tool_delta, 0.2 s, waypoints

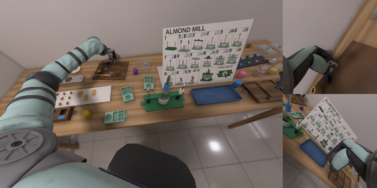R 385 237 165, 0 100 -2, -11 2 99, 0, tips 18 37 68, 14 41 104, 5 37 62. L -229 433 589, 1 100 4, -20 4 -98, 10, tips 14 -29 103, 20 -51 104, 5 -53 104. Base. Head 17 46. Camera 469, -5 84 55, 100 6 0

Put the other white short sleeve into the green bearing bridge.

R500500500t500501500i500501500m500500500 L501499476500500500490t501485494i499508498m500509497 B500500500
